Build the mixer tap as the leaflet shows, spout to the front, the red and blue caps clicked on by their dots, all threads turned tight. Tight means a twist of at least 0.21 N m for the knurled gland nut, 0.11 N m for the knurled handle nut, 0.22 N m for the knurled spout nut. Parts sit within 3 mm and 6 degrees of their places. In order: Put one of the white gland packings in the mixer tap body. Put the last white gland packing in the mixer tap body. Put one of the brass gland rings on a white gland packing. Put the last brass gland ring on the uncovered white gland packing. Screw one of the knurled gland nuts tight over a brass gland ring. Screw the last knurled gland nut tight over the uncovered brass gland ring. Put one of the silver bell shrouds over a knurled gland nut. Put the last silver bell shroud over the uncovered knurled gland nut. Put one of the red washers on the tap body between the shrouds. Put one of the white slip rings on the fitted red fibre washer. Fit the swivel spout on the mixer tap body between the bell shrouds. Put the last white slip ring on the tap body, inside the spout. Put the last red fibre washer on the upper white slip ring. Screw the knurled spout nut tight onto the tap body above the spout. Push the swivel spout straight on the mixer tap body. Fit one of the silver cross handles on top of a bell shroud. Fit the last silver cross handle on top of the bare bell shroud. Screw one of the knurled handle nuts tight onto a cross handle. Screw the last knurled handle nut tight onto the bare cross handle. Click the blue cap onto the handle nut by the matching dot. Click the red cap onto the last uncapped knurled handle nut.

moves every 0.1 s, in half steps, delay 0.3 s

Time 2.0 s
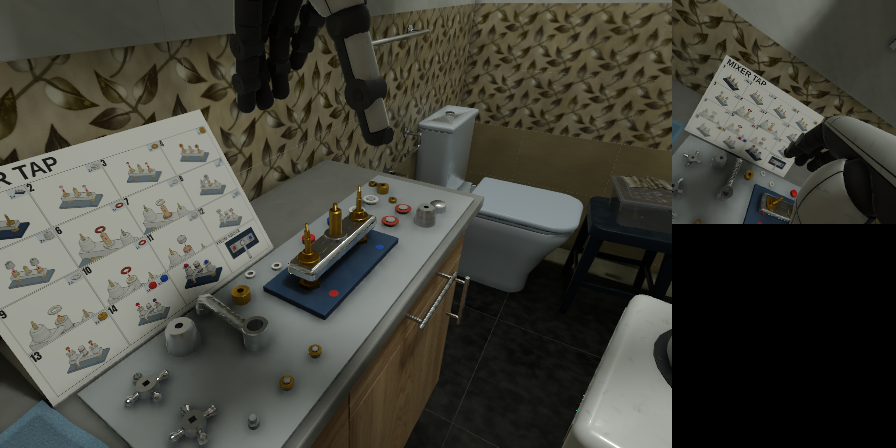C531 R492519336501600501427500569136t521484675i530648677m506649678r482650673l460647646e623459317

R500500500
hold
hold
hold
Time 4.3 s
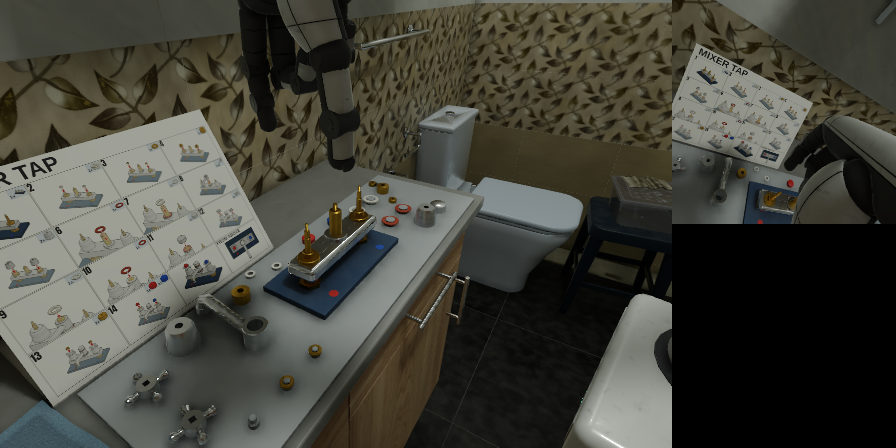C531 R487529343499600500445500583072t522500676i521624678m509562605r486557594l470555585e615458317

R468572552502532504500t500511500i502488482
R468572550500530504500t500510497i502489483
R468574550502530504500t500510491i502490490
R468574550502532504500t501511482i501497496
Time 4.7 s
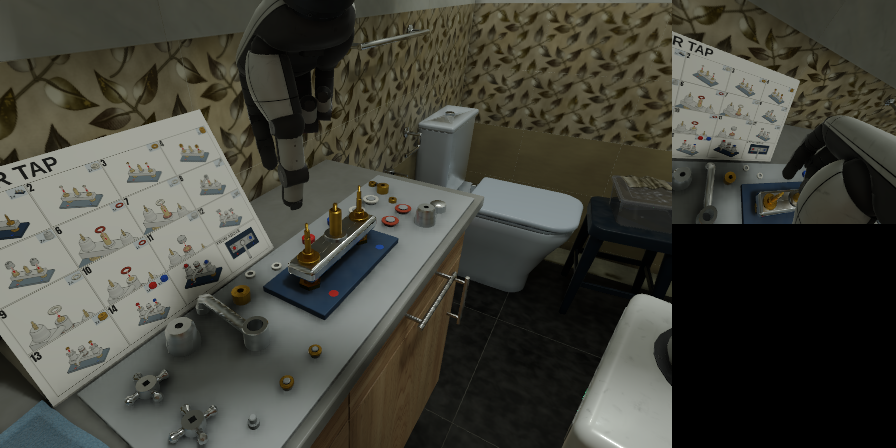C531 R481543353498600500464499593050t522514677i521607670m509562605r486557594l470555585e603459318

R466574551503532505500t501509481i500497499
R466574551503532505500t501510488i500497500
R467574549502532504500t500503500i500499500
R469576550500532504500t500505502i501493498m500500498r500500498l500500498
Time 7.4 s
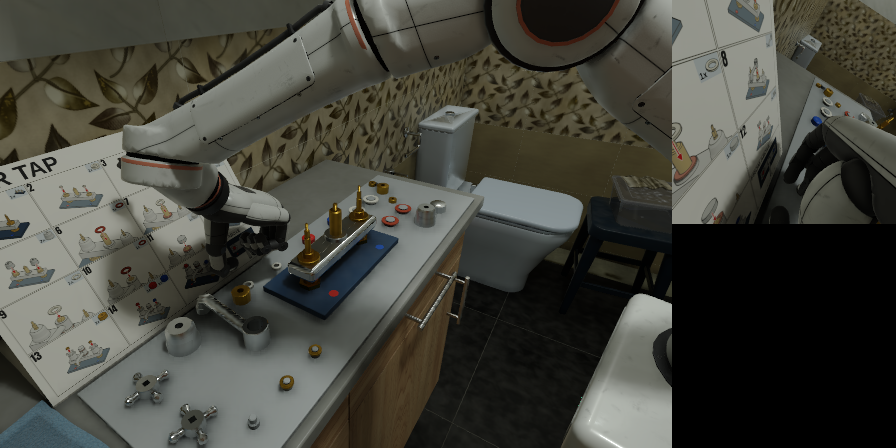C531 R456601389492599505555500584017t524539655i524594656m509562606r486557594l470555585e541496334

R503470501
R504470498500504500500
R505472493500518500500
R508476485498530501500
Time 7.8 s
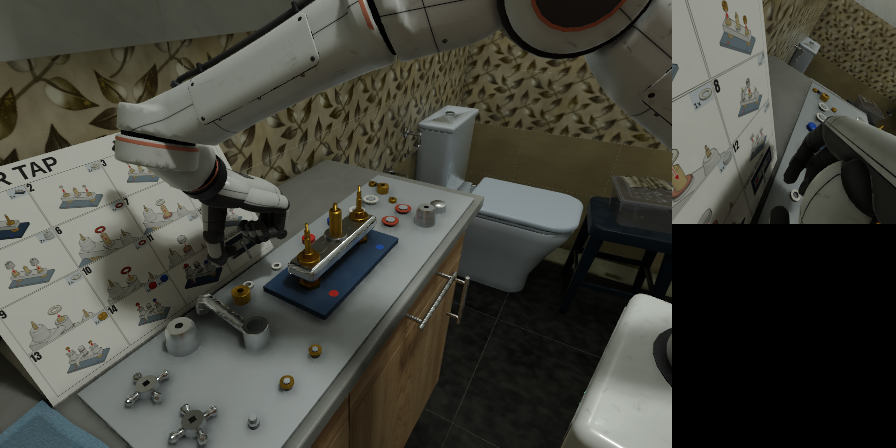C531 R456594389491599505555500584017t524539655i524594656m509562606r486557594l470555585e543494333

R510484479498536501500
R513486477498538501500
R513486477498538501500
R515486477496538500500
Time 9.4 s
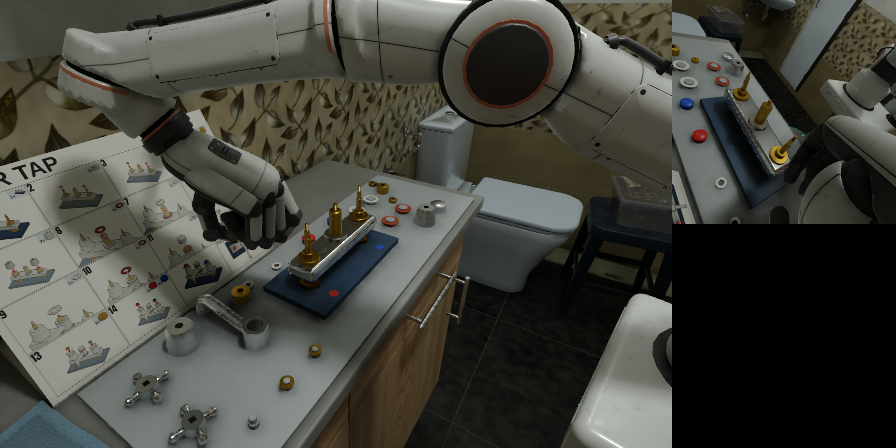C531 R466580371496600509599505491017t524539655i524594656m509562606r486557594l470555585e535509338

R522494491496538502500
R523500501496536500500
R515510512496536500500
R508516520496538502500
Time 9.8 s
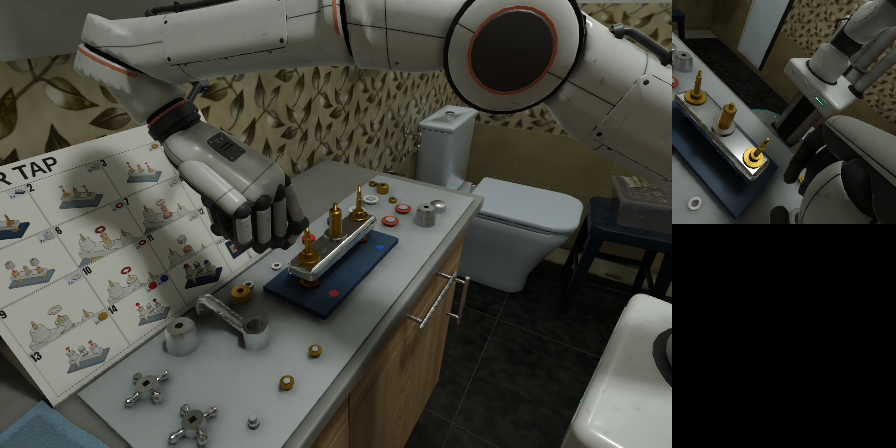C531 R470578368498600508593505462017t524539655i524594656m509562606r486557594l470555585e537505340

R504516525496538502500
R502514526496538502500
R499516525497538504500
R499516525497538504500
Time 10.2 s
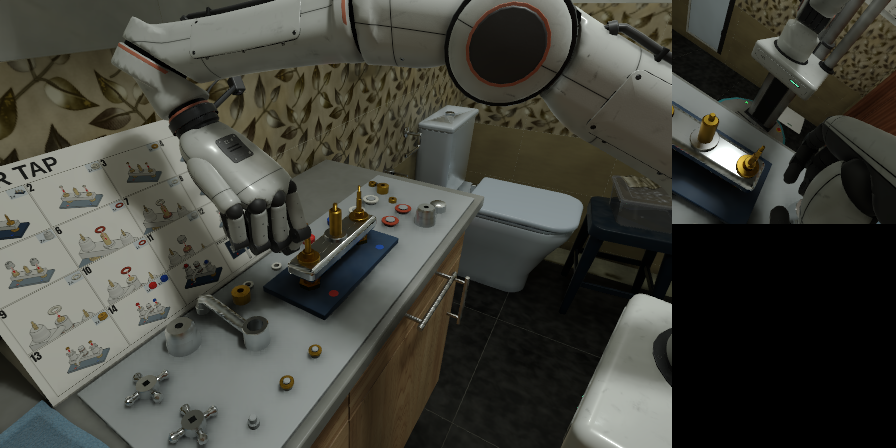C531 R471581372500600507578504438017t524539655i524594656m509562606r486557594l470555585e539507346

R499516525497538504500
R499516523499536503500
R499516523499536503500
R499514523497536504500
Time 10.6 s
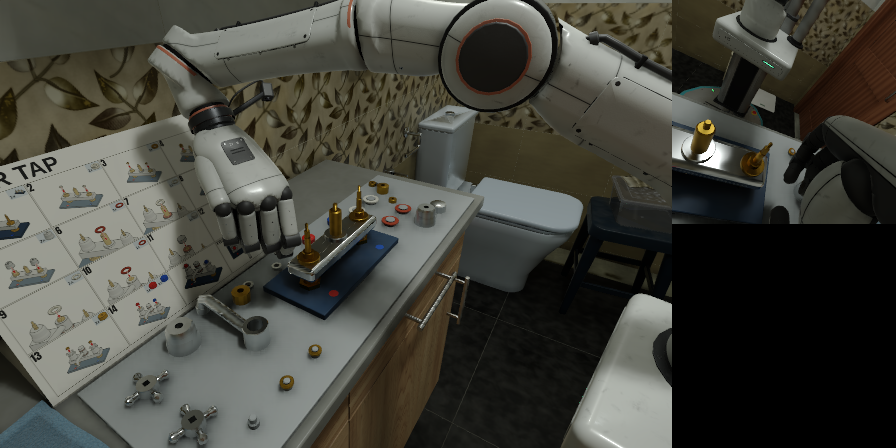C531 R471585377501600505556504417017t524539655i524594656m509562606r486557594l470555585e540510353

R500510518497524504500
R501502511
hold
hold
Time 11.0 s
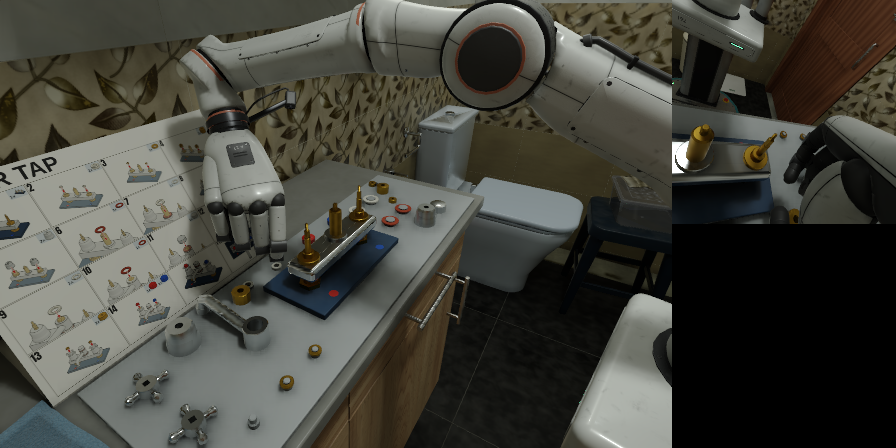C531 R470589381502600504535503406017t524539655i524594656m509562606r486557594l470555585e542510357

hold
R504494487503486501500
R505490470504470498500
R506488463505462497500
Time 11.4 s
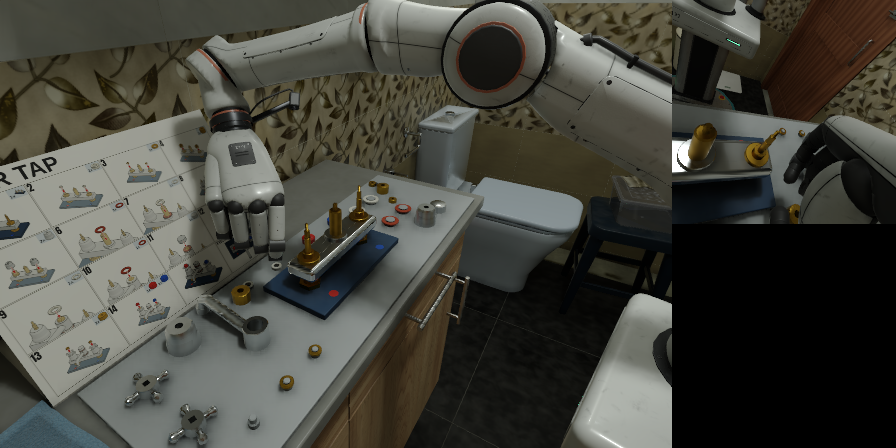C531 R470589381501600504534503406017t524539655i524594656m509562606r486557594l470555585e542510358

R507492465505462497500
R507492465504464495500
R504492464504464495500
R501494463504462495500
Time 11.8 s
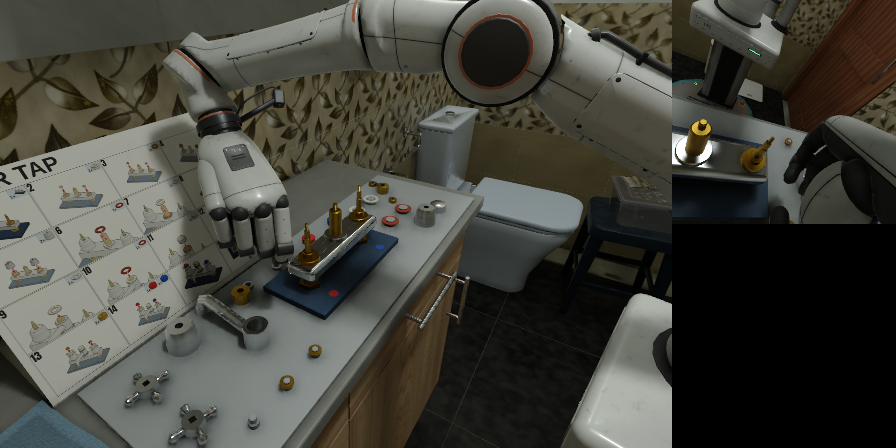C531 R470587375500600507557506418017t524539655i524594656m509562606r486557594l470555585e540507351

R501496463504464495500
R498498465505464497500
R492502471505464497500
R485508481504462495500
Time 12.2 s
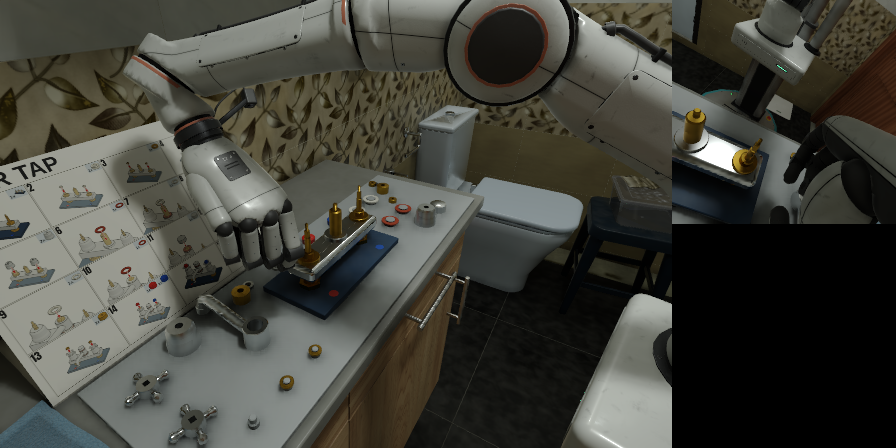C531 R470586367500600510577506437017t524539655i524594656m509562606r486557594l470555585e538506344

R482516496504464495500
R481518507505466497500
R483518515505464497500
R483518520506462499500
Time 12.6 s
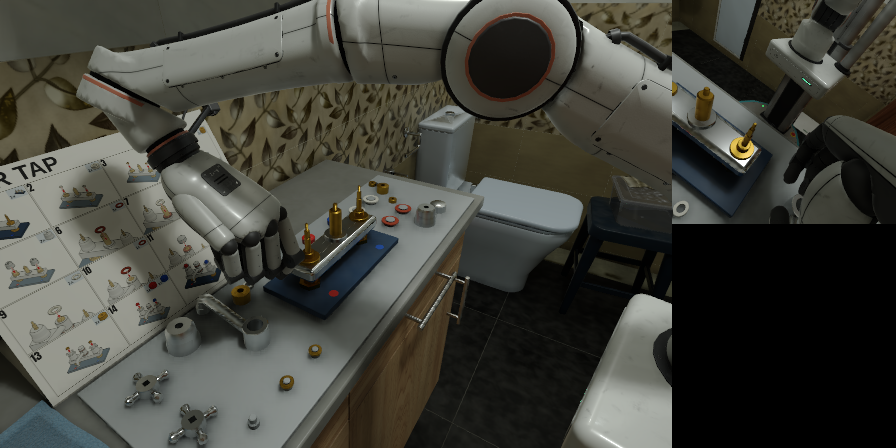C531 R467588364499599513592506462017t524539655i524594656m509562606r486557594l470555585e535509338

R486518521504464500500
R490514523506464499500
R490514525506464499500
R490514525506464499500
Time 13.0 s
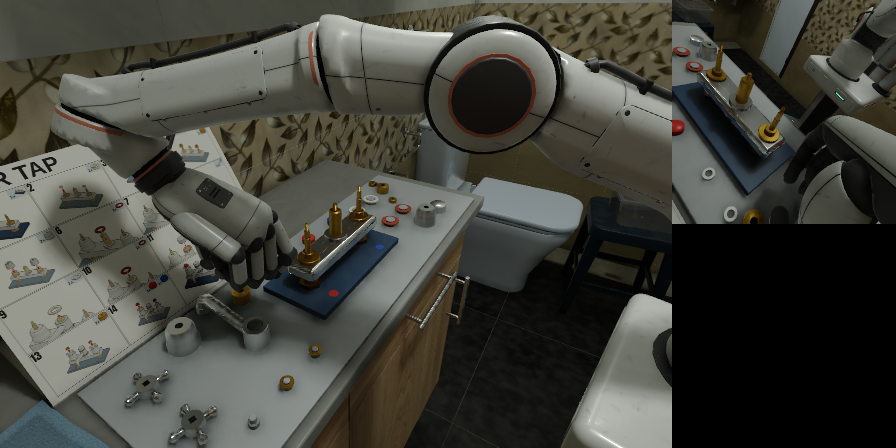C531 R462592368496599515599505489017t524539655i524594656m509562606r486557594l470555585e532514335

R492516524506464499500
R493514526506464499500
R496514527506464499500
R498516526504464500500
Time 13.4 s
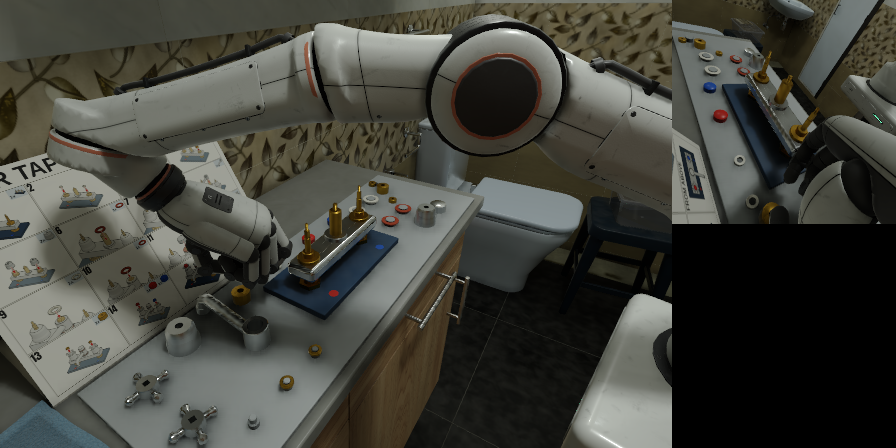C531 R460596373494598517599504517017t524539655i524594656m509562606r486557594l470555585e532513333

R501516524504464500500
R503512519504470500500
R505506513504480500500
R505500506503490501500
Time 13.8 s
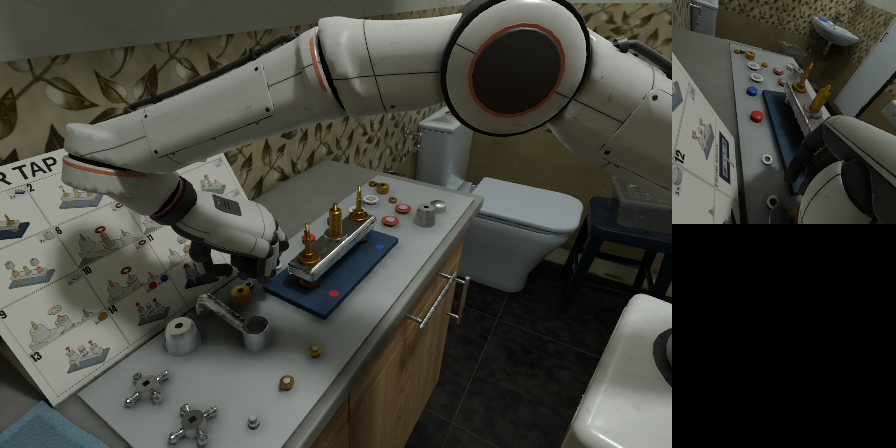C531 R458600379490598517590501543017t524539655i524594656m509562606r486557594l470555585e534507332

hold
hold
R502498499
R502500499
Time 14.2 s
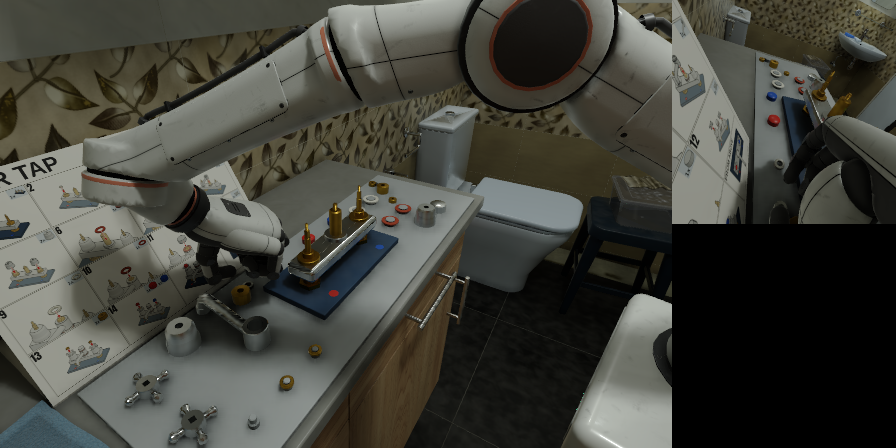C531 R458601381488598518585501552017t524539655i524594656m509562606r486557594l470555585e536503331

R505508497
R506514495
R504518495
R504520498
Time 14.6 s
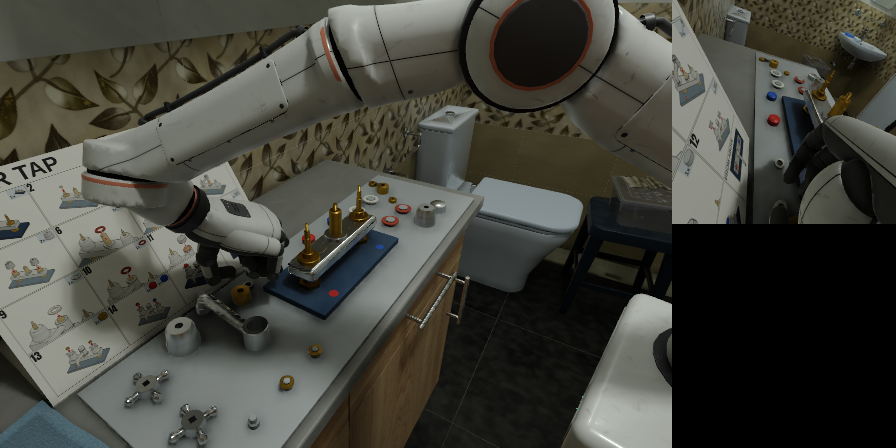C531 R458602381488598518585501552017t524539655i524594656m509562606r486557594l470555585e536504331

R504522500
R503518501
R502512499500500500500
R502508499
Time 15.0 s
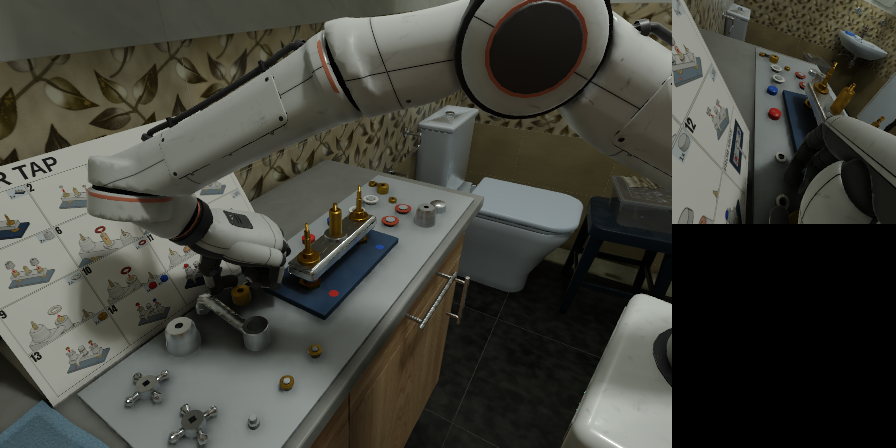C531 R459607380488598518585501552017t524539655i524594656m509562606r486557594l470555585e535505331

hold
hold
R505502497t501503501i500498501
R506498495t500505501i500496501
R504496495t500505500i500496500
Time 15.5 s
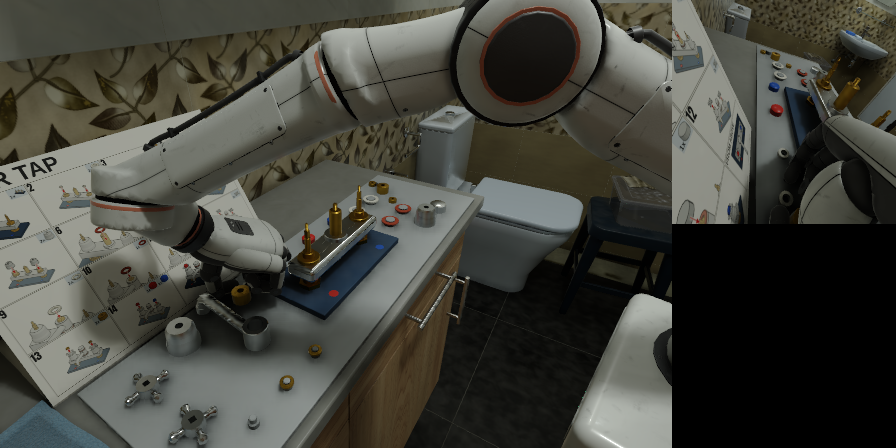C531 R459609380489598518585500552017t524540654i525594656m509562606r486557594l470555585e535506331

R504496495i500495500
Rt500502500i500495500
R504496498i500495500
R502496499t500502500i501495500
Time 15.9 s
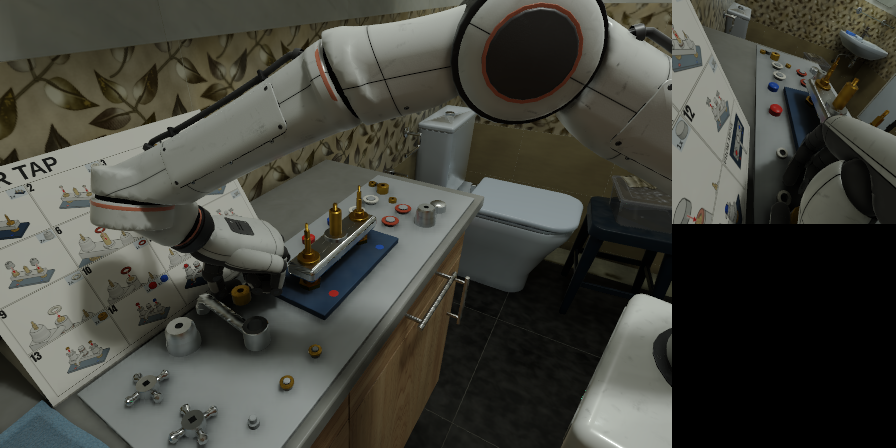C531 R459608379489598518585500552010t524544655i525590656m509562606r486557594l470555585e535506331

Rt500503500i501495500
Rt500504500i501495500
Rt500504500i500495500
Rt500500499i500498500
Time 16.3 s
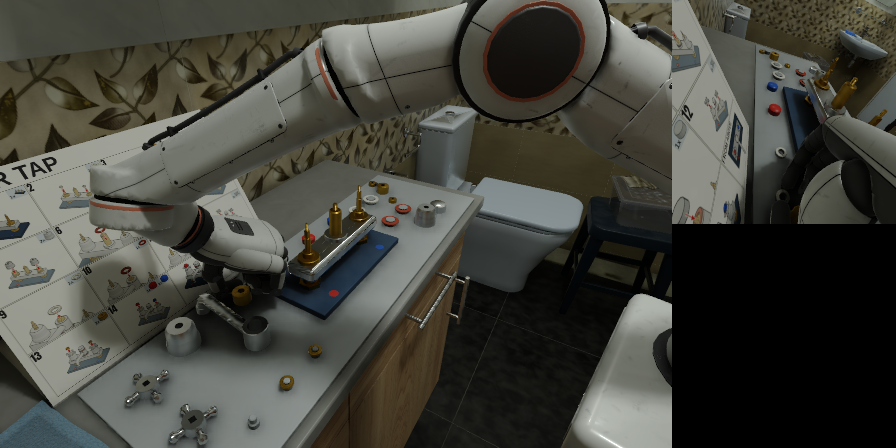C531 R459608379489598518585500552005t525546655i526583657m509562605r486557594l470555585e535505330

Rt500501498i500498498m500500499r500500499l500500499
Rt500503498i500497498m500500495r500500496l500500496
Rt500504498i500496498l501500496
R503496501t500503499i500497499m500500495r500500496l501501496
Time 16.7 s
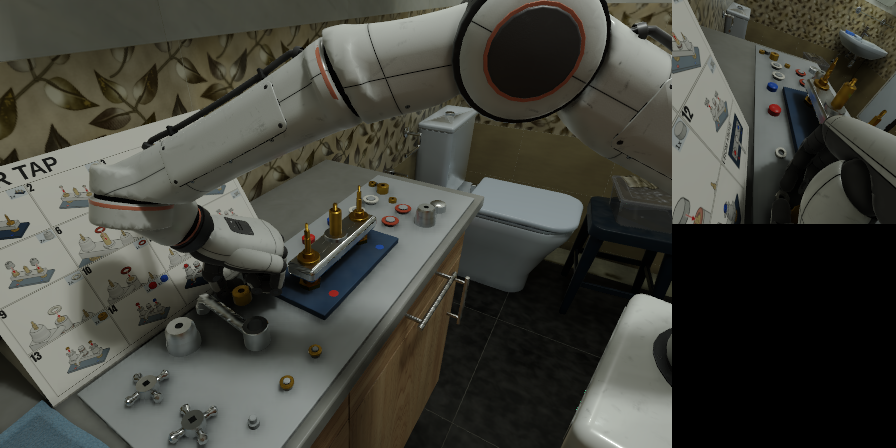C531 R459608379489598518585500552003t525547655i526581657m509562605r486557594l470555584e535505330

R503490501m500500496r500500496l501501497
R503482501500498500500m500500496r500501497l500501498
R503468505500486500500r499501498l500501498
R503456510500472500500
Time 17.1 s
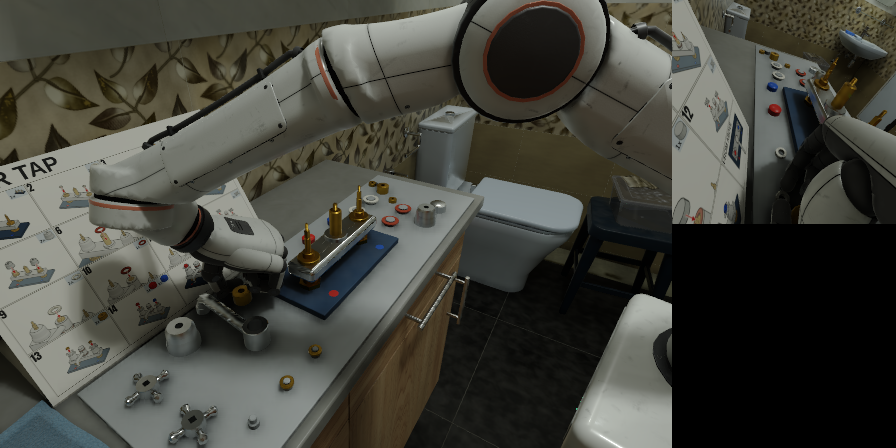C531 R459608379489598518585500552003t524547655i526581657m509562600r486557589l470556580e535505330

R507442519500466500500
R514436527500466500500
R524436533500466500500t500504499r500501499
R532444535503466501500m500501499r500501498
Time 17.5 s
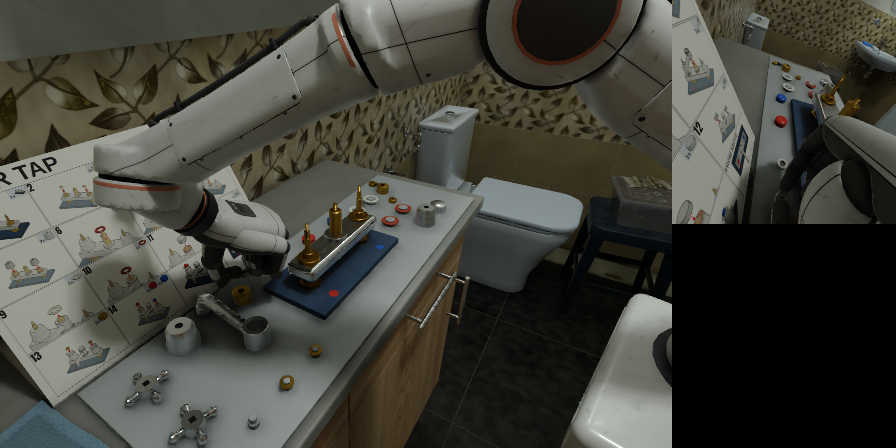C531 R459600381486598516577500564003t524547655i526581657m509562596r486558587l470557578e539499330

R543450539503466501500i501496498m500501498r500502498l500500499
R549454538502466499500t501505498m500501497r500501497l500501498
R554460540502466499500m500500497r500501497l500501498
R558466538500466500500l501501498
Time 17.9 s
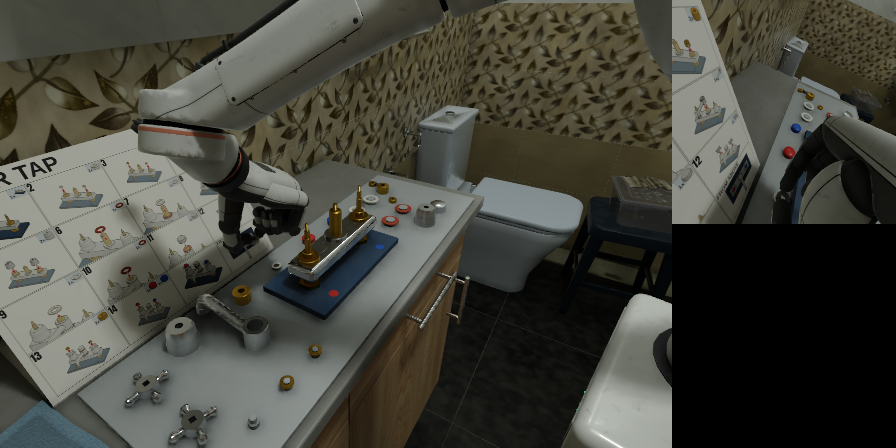C531 R465587389482598511555500584003t524548655i526581657m509563595r486559585l469557577e555481331

R561470536500466500500r500501498
R562470533503468501500
R566474531503468501500
R567476530502468499500
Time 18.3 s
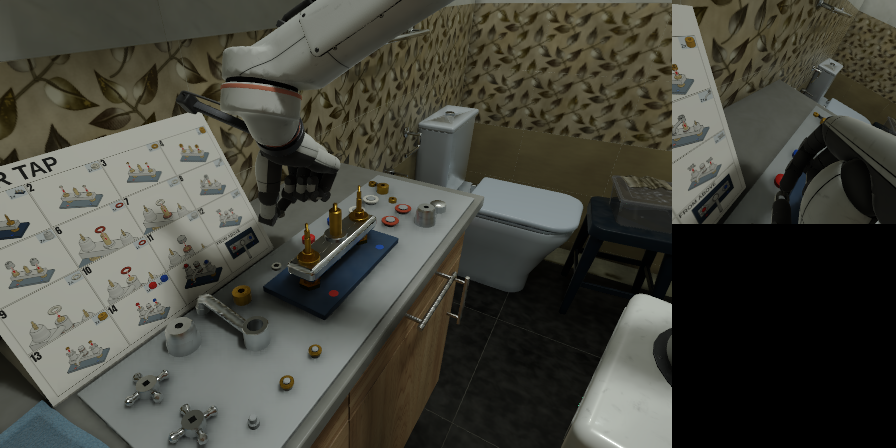C531 R475580396480598506533501594003t524548655i526581657m509563593r486559582l469558575e567472331

R567478529502466499500
R567480526500466500500
R571480524500466500500
R568482523501468502500
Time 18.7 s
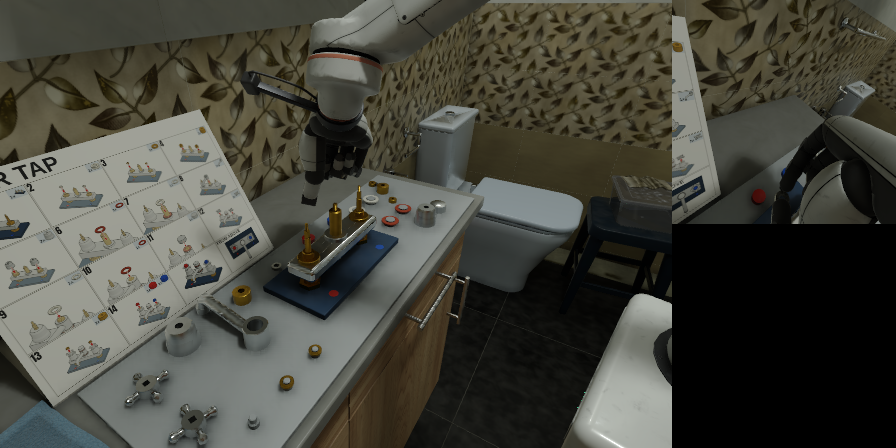C531 R490575403479598501504500600003t524548655i526581657m509563592r486560582l470559574e589462329

R561488518500468500500
R550494515500468500500
R532498510500472500500
R518500509502480499500
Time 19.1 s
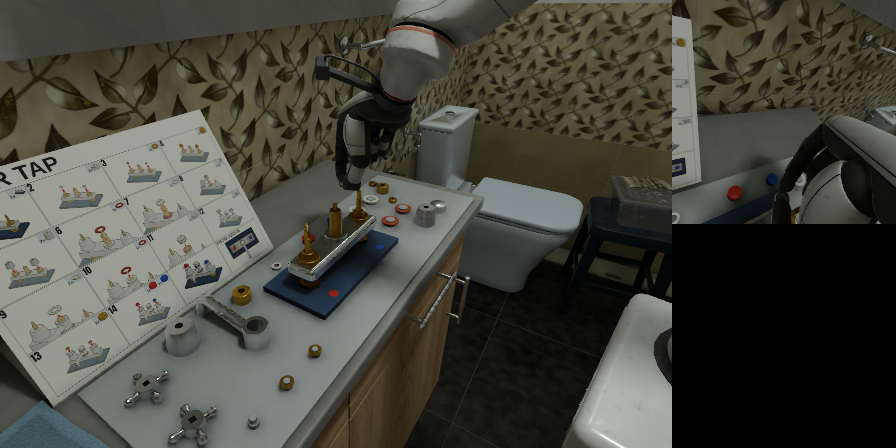C531 R504572408479598495478500598003t524548655i526581657m509563592r486560582l470559574e602459325

hold
hold
Rt501504498m500501499
Rt501503499i500497499m500500501r500500501l500499501
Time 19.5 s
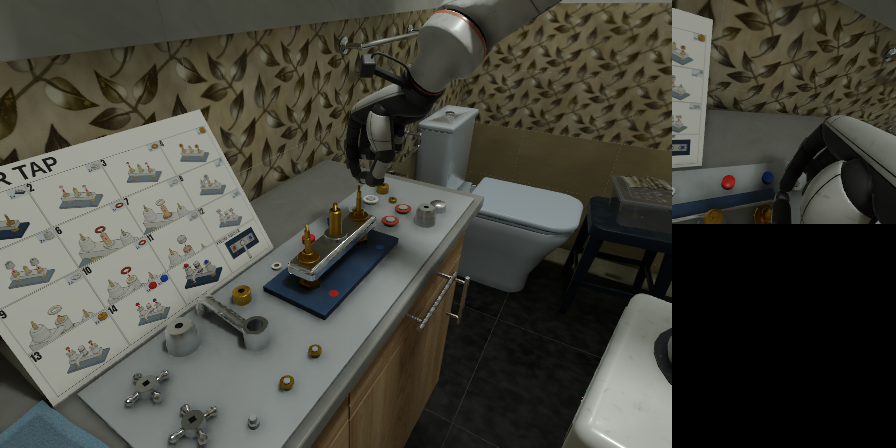C531 R509572410480598493464500593003t524548655i526581657m509563592r486560582l470559574e605459324

Rm500500502r500499502l500499502
Rm500499503r500499503
R502500499m500500503l501500502
hold
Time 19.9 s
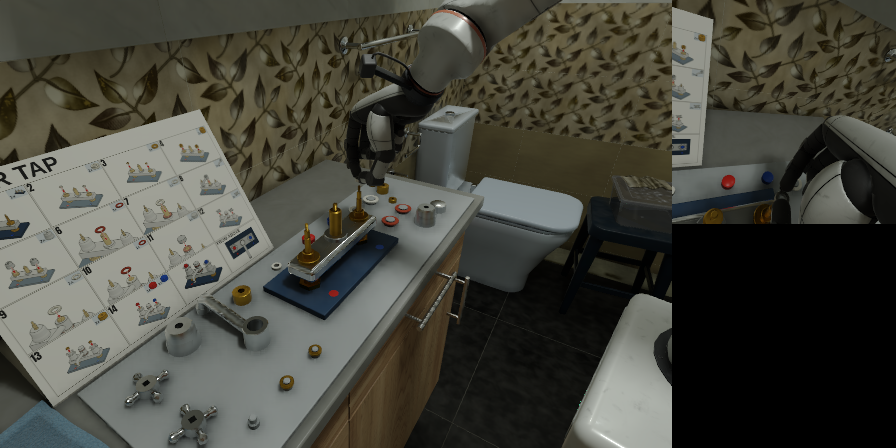C531 R509572410480598493464500593003t525548655i526581657m509563593r486559583l469558575e605459324

R504500498
hold
hold
hold
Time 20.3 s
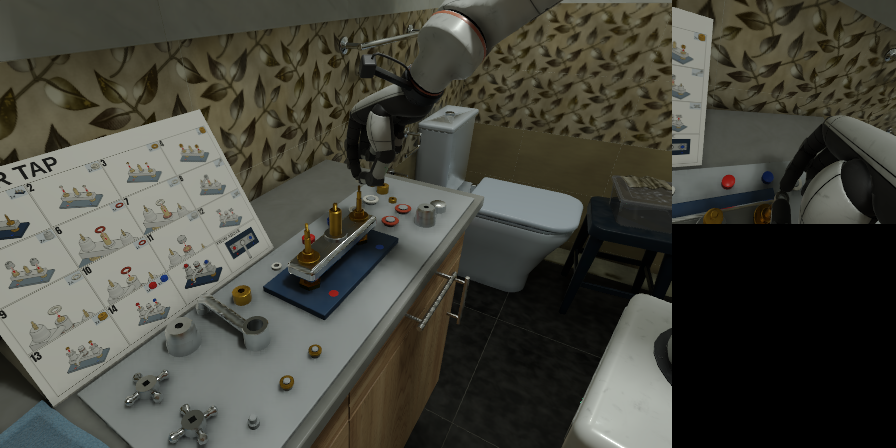C531 R509572410480598493464500593003t525548655i526581657m509563596r486559585l470558577e605459324

R499502503496500502500
R497508506494500505500
R497512506
R499516503
R502516499
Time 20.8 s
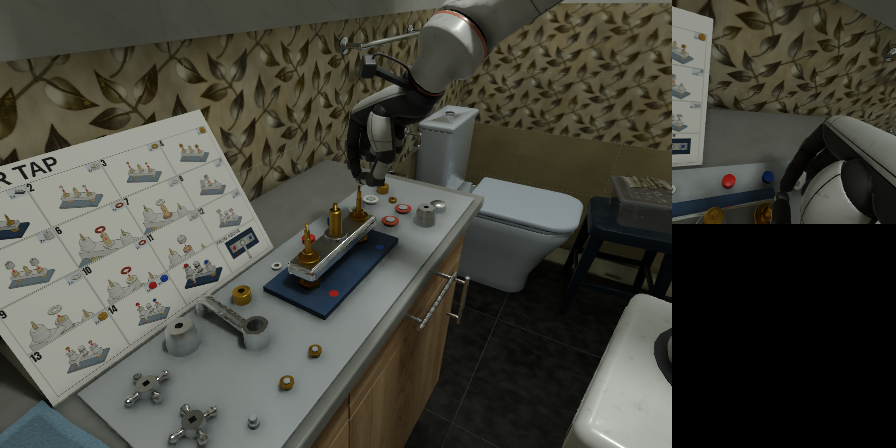C531 R508572410480597491464501593003t525548655i526581657m509563596r486559585l470558577e604459325

R502516499
R501510502500500500500
hold
R502500499
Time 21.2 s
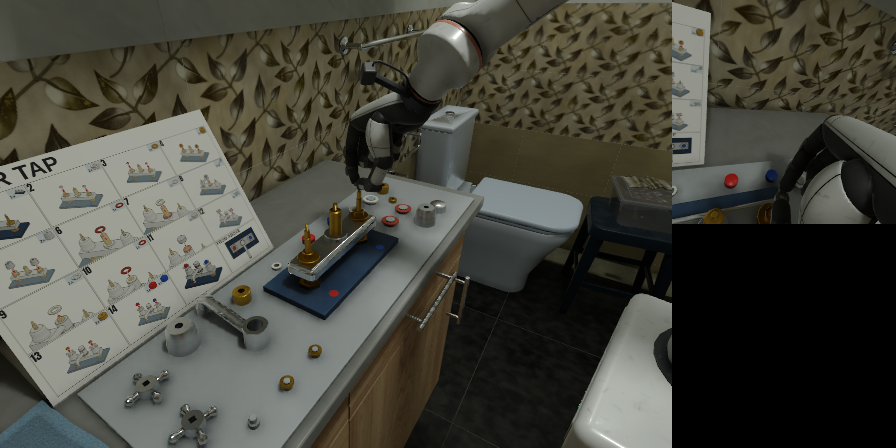C531 R508576410478597490464502593003t525548655i526581657m509563596r486559585l470558577e602460327

R503500496
R503502496
R504500498
R504500503
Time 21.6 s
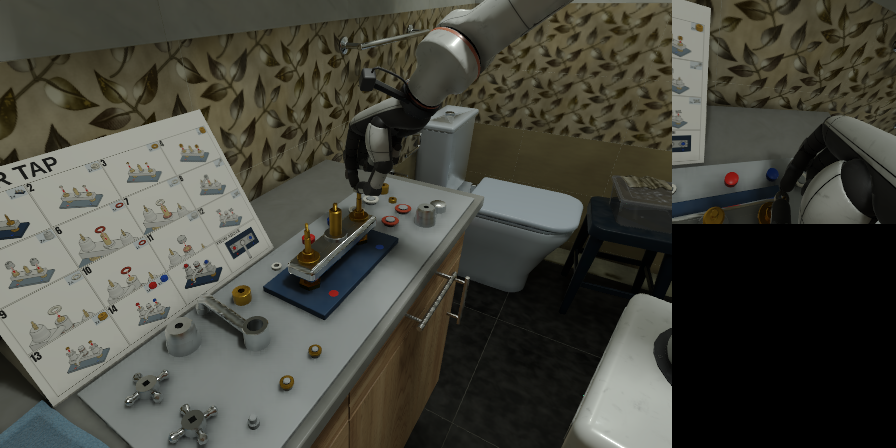C531 R508577410479597490464502593003t525548655i526581657m509563596r486559585l470558577e602460327

R504502503
R501512502
R499520498
R499524498
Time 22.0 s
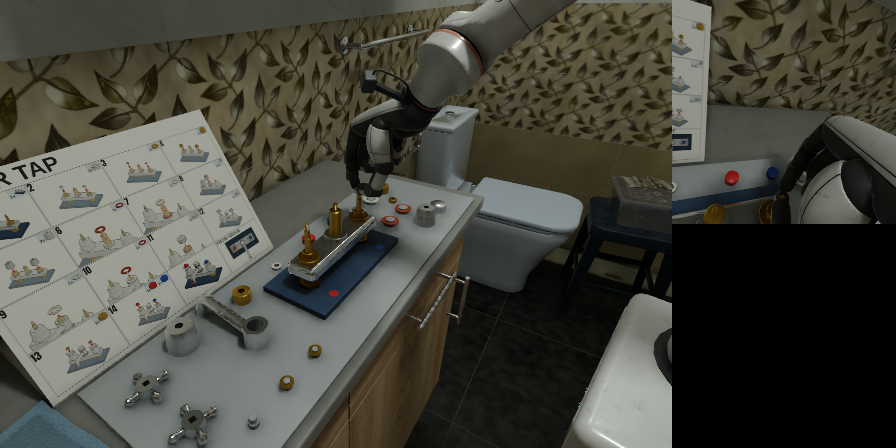C531 R508578411478597490464502593003t525548655i526581657m509563596r486559585l470558577e602460328

R502524499
R502524499
R501524502
R503518501
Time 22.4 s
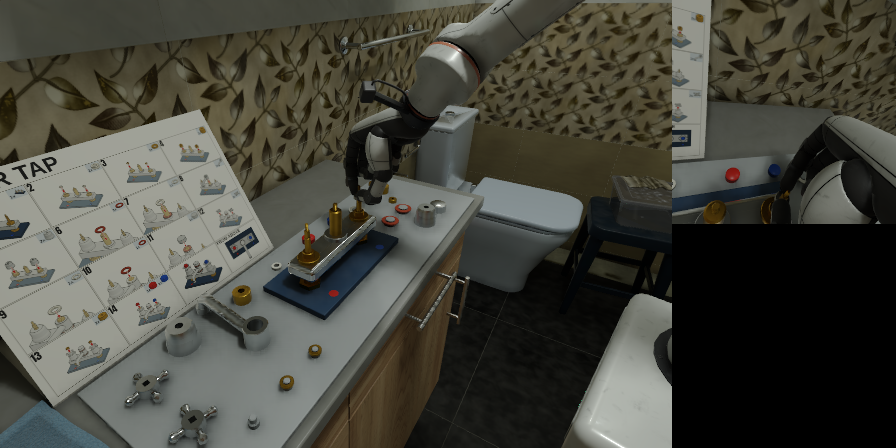C531 R508582410479597490464502593003t525548655i526581657m509563596r486559585l470558577e599460330

R502510499
R502502499
hold
hold
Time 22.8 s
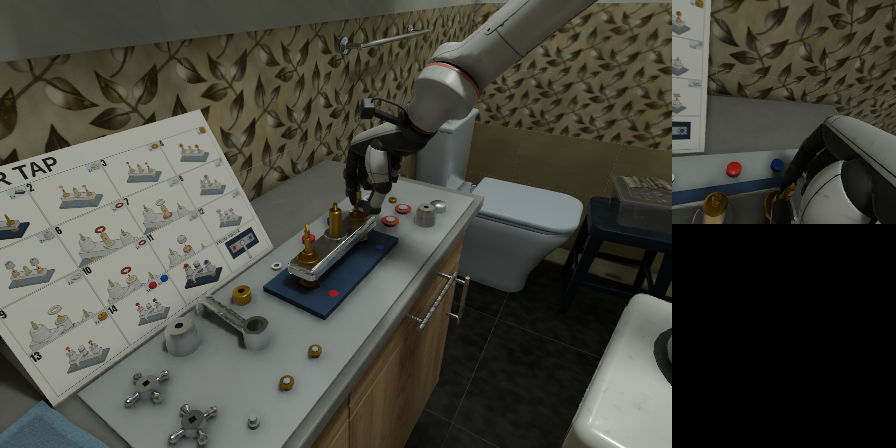C531 R508587410478597490464502593003t525548655i526581657m509563596r486559585l470558577e597461332

Rt500501499i500499499
R502496499t499500500i500500501
Rt500499500i500501500
Rt500498500i500502500
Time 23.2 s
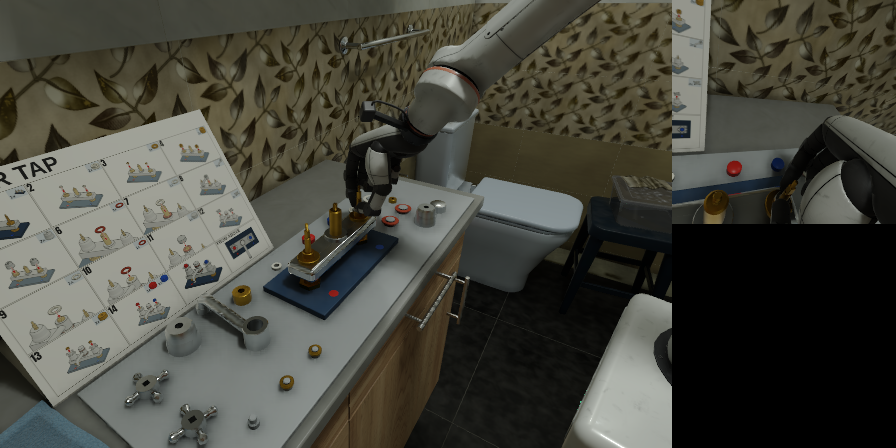C531 R508587410478597490464502593003t525548655i526581657m509563596r486559585l470558577e597461332

Rt500495500i499507499m500500503r500499503l500499502
R502498499500498500500t499490500i498512499
R502494499500494500500t500493500m500500503r499501504l500500504
R502490499502488499500t500497500m499500503r500500503l500500502
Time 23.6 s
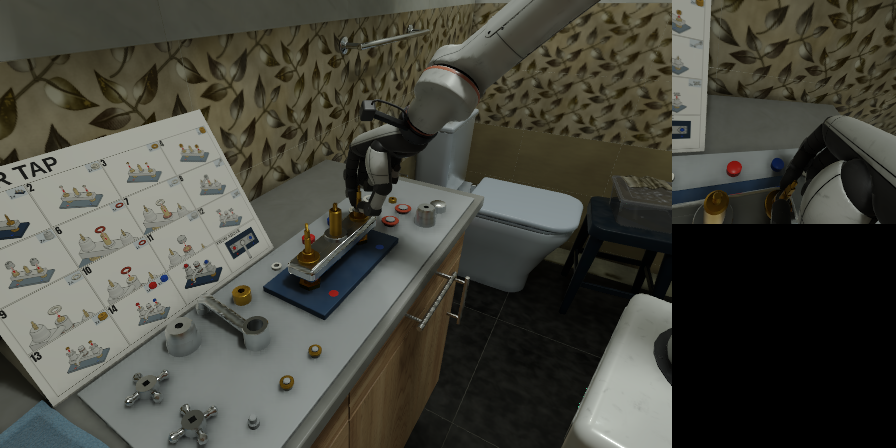C531 R508587410478597490464502593005t524546655i526583657m509563596r486559585l470558577e597461332

R502488499503484501500m499499506r500500503l500500502
R502488499503484501500r500500503l500500502
R504486498503484501500m500500503r500500503
R502484495503482501500m500500502r500499502l501500502
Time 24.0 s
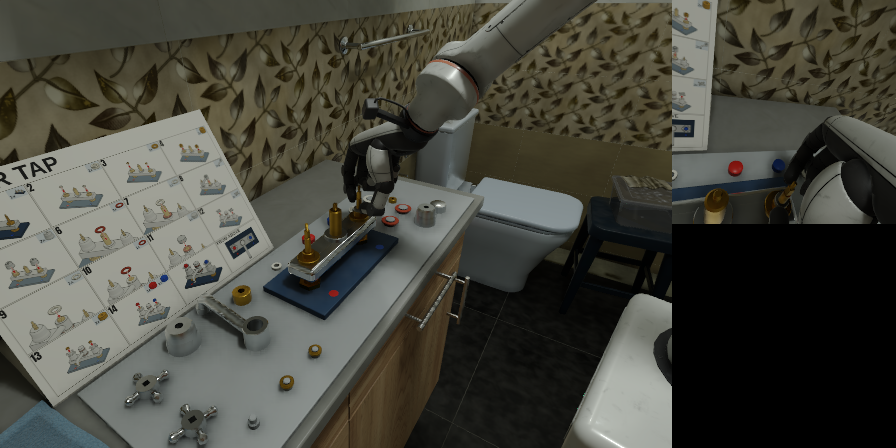C531 R508586410480597489458501591018t524539655i524594656m509562601r486559590l469557581e598461331

R502482495503480501500l501499501
R502480495502482499500r500499501
R496480493503478501500l500499501
R488478490503470501500
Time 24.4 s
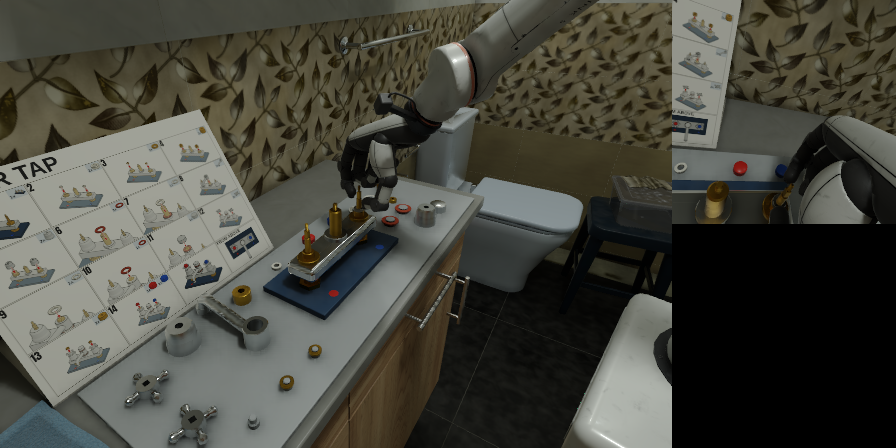C531 R508584410480597489448499586018t524539655i524594656m509562605r486558593l469557583e600460331

R479480490503466501500
R471490492505464502500l501500500
R467500492505462502500
R467506492503462501500
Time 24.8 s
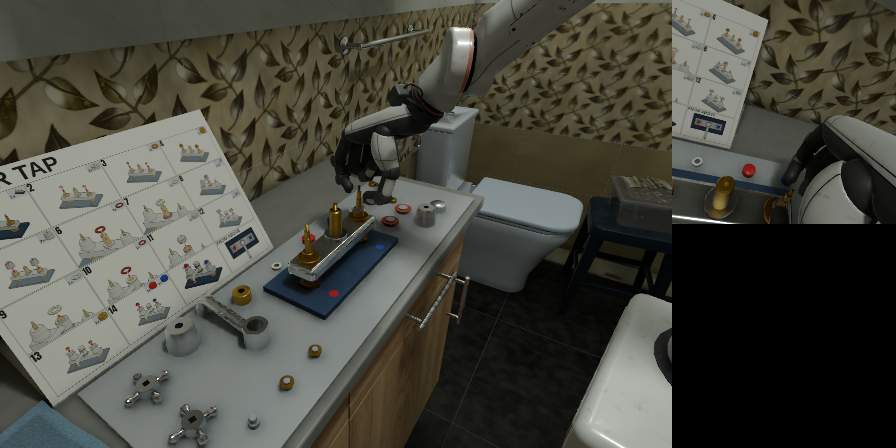C531 R507579408483598488431497573017t524539655i524594656m509561605r486557594l469556584e601460331

R470508493503464501500
R469510491504464503500
R469510491505464502500
R469512491505464502500
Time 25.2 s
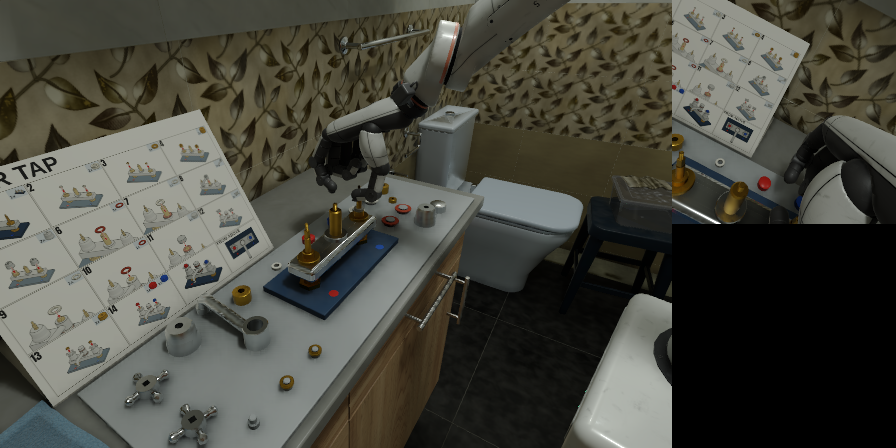C531 R500579406487598487414495550017t524539655i524594656m509561605r486557594l470556584e595462337

R470512491504464503500
R470514491503462501500
R472514490503462501500
R471516488504464500500
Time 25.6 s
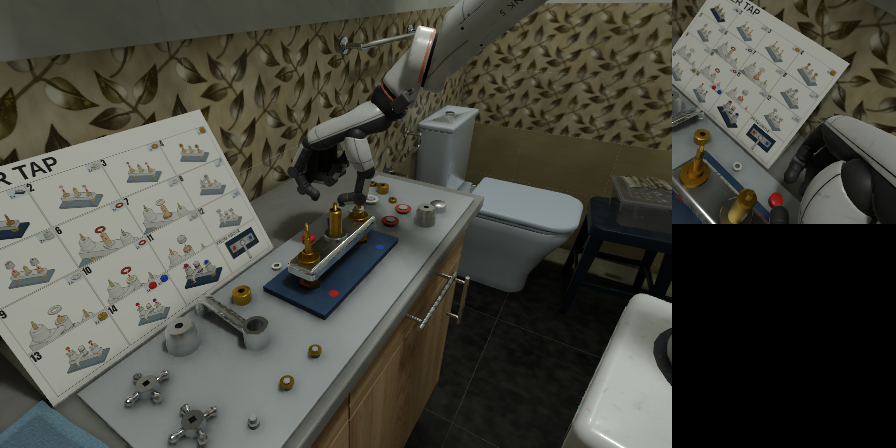C531 R493582405490599488403493525017t524539655i524594656m509561605r486557594l470556584e589466344

R473516487505464502500
R473516487504464503500
R474516489503464501500
R475516486504464500500
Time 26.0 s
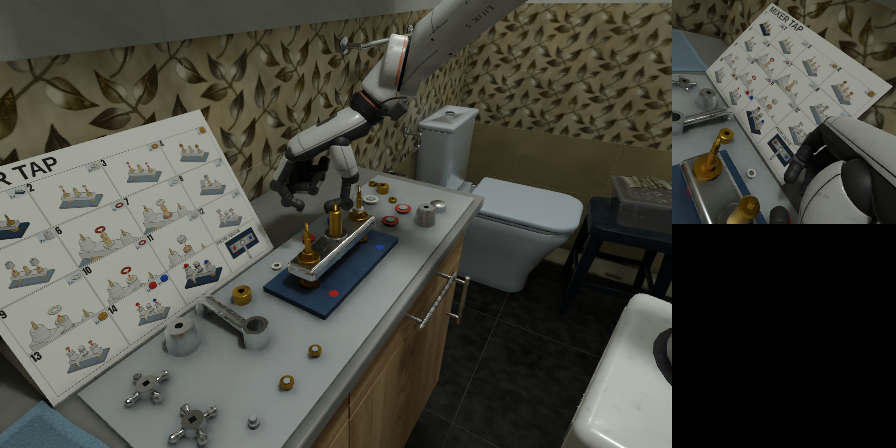C531 R486585402494599489400493496017t524539655i524594656m509561605r486557594l470556584e582471351

R475518486504464500500
R477520487503464501500
R477522487503466501500
R479522486504466500500
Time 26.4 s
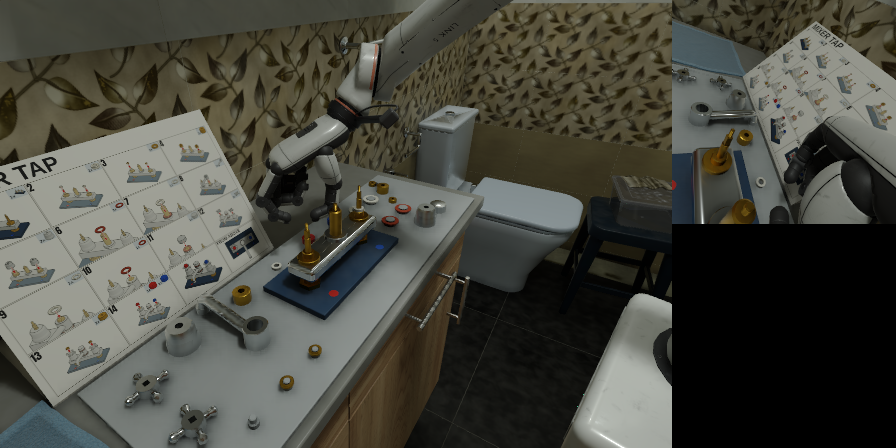C531 R480589400496600491406494468017t524539655i524594656m509561605r486557594l470556584e574478357

R481522485504464500500
R482522487505464502500
R482526487504464500500
R485526488504464500500
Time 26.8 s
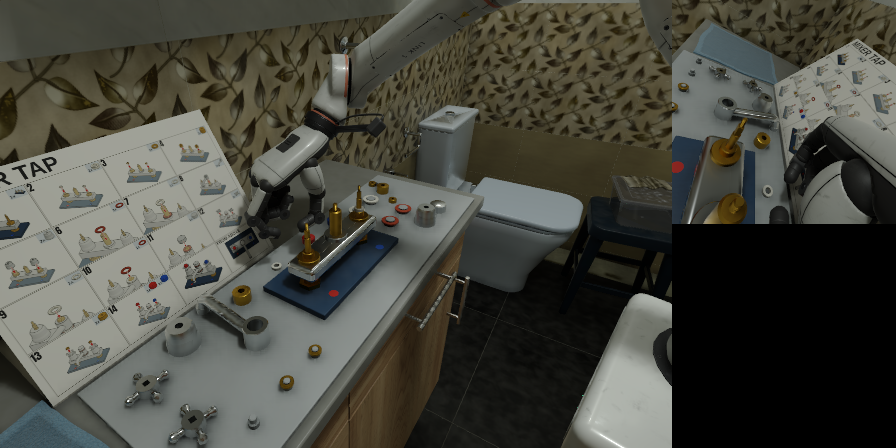C531 R475594397499600494418495443017t524539655i524594656m509561605r486557594l470556584e566485361

R486526487503464501500
R486526487504466500500
R490526489504468500500
R493520490503474501500
